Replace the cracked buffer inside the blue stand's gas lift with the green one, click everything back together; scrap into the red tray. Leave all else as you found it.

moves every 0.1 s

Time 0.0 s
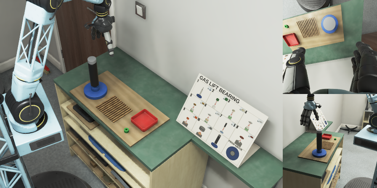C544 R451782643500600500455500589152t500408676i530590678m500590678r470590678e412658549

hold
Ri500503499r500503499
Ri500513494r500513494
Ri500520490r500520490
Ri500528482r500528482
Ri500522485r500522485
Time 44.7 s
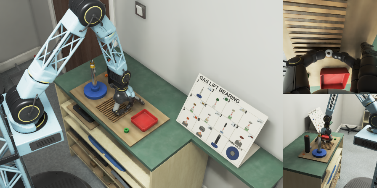C544 R480859591507600507573490567017t500476658i530602674m500516661r470602674e447681561

Rt500499500i500501500m500501500r500501500
R500500500i500501500r500501500
R500497500t500498500m500502500
R500493500
R500489500t500496500i500509494m500506500r500509494
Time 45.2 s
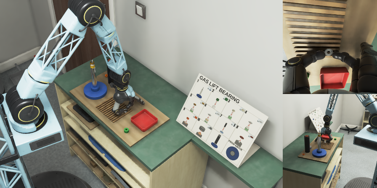C544 R480858592507600507573490567020t500474658i530602674m500517661r470602674e446680560

R499486500t500494500i500515489m500509500r500515489
R496475504500501500500t500492500i500515489m500511499r500516489
R491464509499503501500t500495500i500512491r500512491
R484458514499505501500t500498500i500510492r500509492e467475486
R480457518499507502500t500501500r500505495e464476488
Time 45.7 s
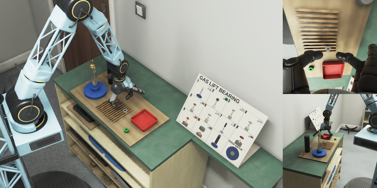C544 R476842595507600506576491564038t500467658i530620661m500529660r470619662e435670554

R477458521499507502500i500504496e462478492
R474459525499507502500i500502498r500505496
R473461526499507502500
R472462526499508503500i500501499
R471463526499508503500r500504496
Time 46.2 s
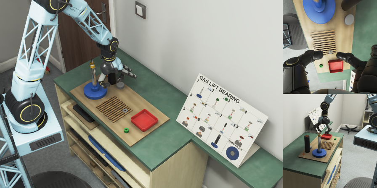C544 R462820608504600504585494553037t500469658i530624657m500529660r470622659e414660550

R471464527498507502500
R471466528498507502500
R470468529499507502500r500504496
R469469530499507502500r500503497
R468472529499507502500
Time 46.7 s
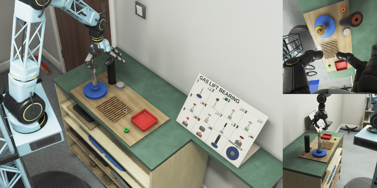C544 R445802623502600501591498540037t500469658i530624657m500529660r470621660e401655548

R472479525499506502500
R479487520500504502500r500503497
R486496514
R491502509500501501500r500503497
R495505504r500503497
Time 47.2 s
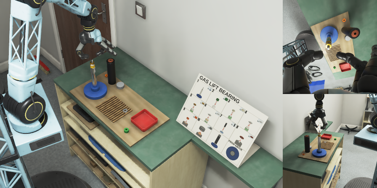C544 R434796632500600500594500534037t500469658i530624657m500529660r470619662e397655550

R498505501r500503497
Rr500507494
hold
Rr500507494
hold
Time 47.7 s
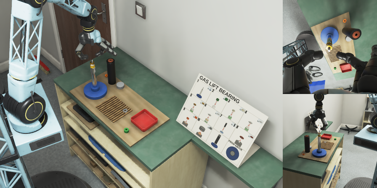C544 R434797633500600500594500534037t500469658i530624657m500529660r470624658e398655550

hold
hold
hold
R500510500t500503500m500497500
R500520500t500505500m500495500
R500521500
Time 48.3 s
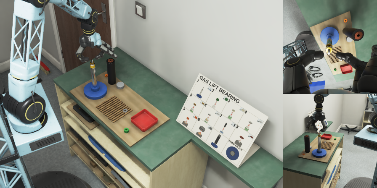C544 R434803633500600500594501534031t500472658i530624657m500526660r470625657e400656553

R500515500t500504500m500495500
R500509499t500503500m500495500
R500506499m500495500
Rt500503500m500495500
Rt500503500m500495500
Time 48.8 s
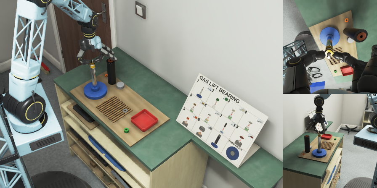C544 R434807632500600500594500534020t500475658i530624657m500519660r470625657e402657556

Rt500504500m500495500
Rt500504499m500495500
R500500500t500504499m500495500
Rt500500499m500500501
Rt500501498i500499502m500497498r500499501
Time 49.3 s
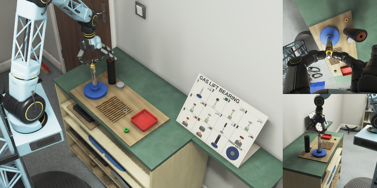C544 R434806632500600500594500534014t500478658i530624657m500516661r470625657e402657555

Rt500503498i500496504m500494497r500496504
Rt500504498i500493506m500492496r500491507
Ri500493506m500493496r500491508
Rt500506498i500492506m500492496r500492506
Ri500492506r500492506
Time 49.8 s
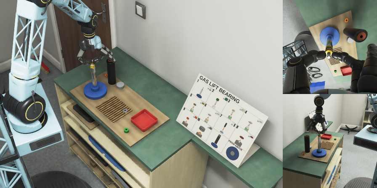C544 R434807632500600500594500534014t500477658i530616664m500515660r470614665e402657556

Ri500492506r500492505
Ri500492505r500492505
Ri500492505r500492505
R500497500i500492505r500492505
R500492500i500492505r500493504
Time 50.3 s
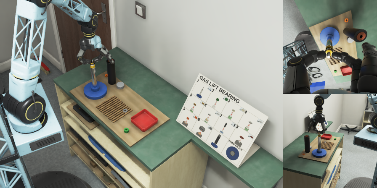C544 R434806632500600500594500534014t500478658i530605671m500515660r470604672e401657555

R500485500
R500481500
R500479500
R502480499r500498501
R506485496
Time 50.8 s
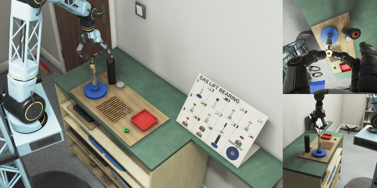C544 R434796632500600500594500534014t500478659i530599675m500515660r470599675e397655550

R510492491
R517505485500498500500
R523516480500495499500
R527525476500493499500
R528531475501493499500
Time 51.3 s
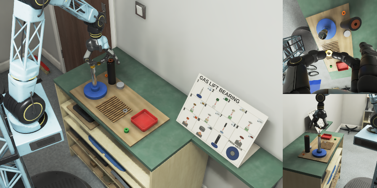C544 R445803622501600500591499541014t500478659i530599675m500515660r470598675e401655548

R528534475501493499500
R528535475501492498500
R527537476501492498500
R525537476501493498500
R525538477501493498500
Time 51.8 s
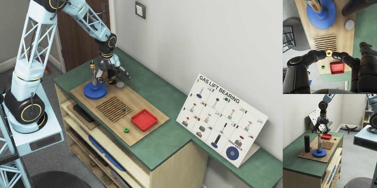C544 R460823610503600502584497554014t500478659i530599675m500515660r470598675e415660553

R524539478501493498500
R523541479501493498500
R521541481501492498500
R519542483501492498500
R516542485501493499500
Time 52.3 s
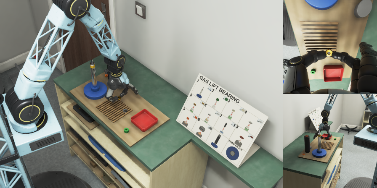C544 R472845599504600504576494565014t500478659i530599675m500515660r470598675e434671558

R511536490500496499500
R506528495
R501518499
R500512500
R500507500
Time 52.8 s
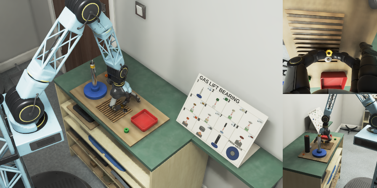C544 R474857597505600504574494567014t500478659i530599675m500515660r470598675e443680564

R500505500
hold
hold
hold
hold
R500501500t500503498m500496498
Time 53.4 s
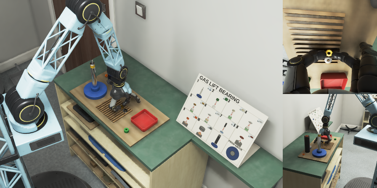C544 R474858597505600504574494567014t500478659i530599675m500515660r470598675e444681565

Rt500501500m500499500
Rt500499500m500501500
hold
R500497500t500498500m500502500
R500492500t500497500i500507496m500505500r500508496
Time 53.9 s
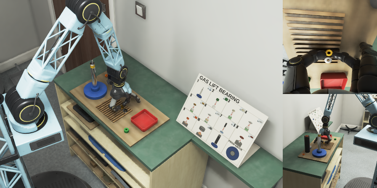C544 R475858598505600504574493567016t500477658i530599675m500517660r470598675e444681565

R500489500t500494500i500514491m500508500r500516491
R499486500t500492500i500515491m500510500r500516490
R495477504t500490501i500514490m500511500r500511492
R491468508500502500500t500494500i500513490r500505496
R485461513500505501500i500510492r500514488
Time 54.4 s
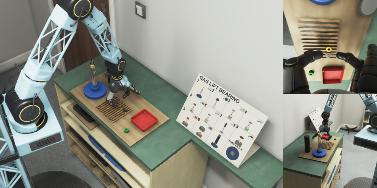C544 R472845600505600504575493565039t500467659i530620661m500530660r470612668e436673560

R481459517499507502500t500500499i500507494e469477487
R478460520499508502500e467479489
R477461521499508501500r500508493e467481491
R476462522499507501500i500502498r500505496e467483492
R475462522499507502500i500503497r500505496
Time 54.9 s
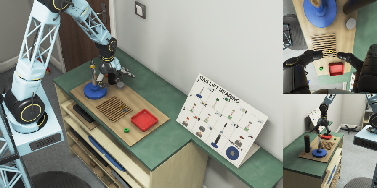C544 R459824611504600503584495554040t500468658i530622659m500531660r470624658e418662554

R475463522499507502500r500501499
R475464523499508502500
R474465524499508502500i500504496
R473465525499508502500r500502498
R472468524499507502500r500502498
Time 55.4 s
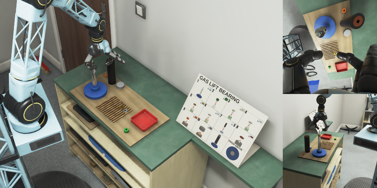C544 R444804623502600501591498541040t500468658i530622659m500531660r470623659e403656550

R473471524499507502500
R477479521500505501500
R483487516500503501500r500503497
R489496510
R493502507500501501500
